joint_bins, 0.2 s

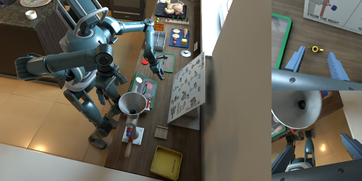R joints -13 136 37 93 -44 100 -151, 382 -308 377, 0 0 -100, 0 -100 0, 110. L joints 70 56 -84 124 -134 82 -95, 463 222 34, 49 9 -87, 24 -97 4, 52. Torso joints 370. Base. Camera 712 -741 1020, -28 58 -76, 90 43 0

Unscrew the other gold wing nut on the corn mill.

127 128 128 128 128 128 128 255 132 136 147 136 161 110 128 122 128 128 128 128
